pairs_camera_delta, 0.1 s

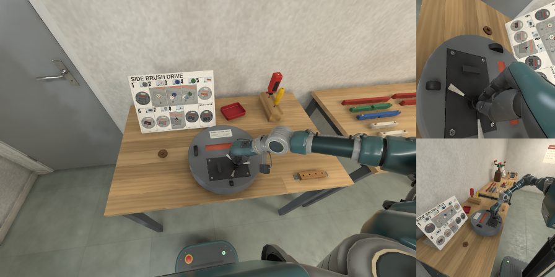R 120 96 670, 0 58 81, -92 -32 23, 0, tips 15 39 125, 17 51 125, 7 44 74, -10 40 66, -21 39 59. Base. Camera 1491, 0 -59 -81

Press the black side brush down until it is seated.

position x=+1 y=+1 z=+0 rotation rx=-0.3 ry=-0.1 rz=+0.0 thumb thumb_x=+1 thumb_y=+16 thumb_z=-6 index index_x=+2 index_y=-15 index_z=-6 middle middle_x=+0 middle_y=+0 middle_z=-3 ring ring_x=+0 ring_y=+0 ring_z=-3 little little_x=+1 little_y=+0 little_z=-2
